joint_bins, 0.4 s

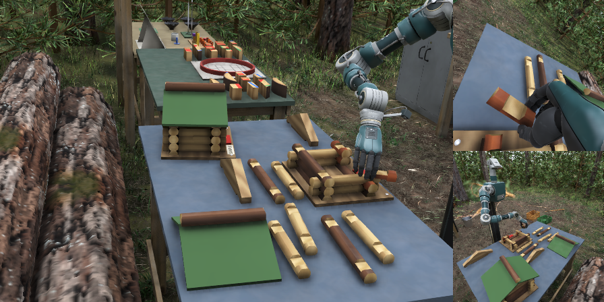R joints 36 39 -68 110 37 -52 15, 446 1 114, 1 0 -100, 64 77 1, 28, tips 15 26 124, 21 68 125, 4 69 125, -13 62 122, -28 64 109. Torso joints 850. Base. Camera 1525 1010 789, -45 -79 -41, -88 48 4

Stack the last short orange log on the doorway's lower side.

101 131 146 152 79 97 191 35 128 128 128 128 128 128 128 128 128 128 128 128 128 128 128 129 128 128 128
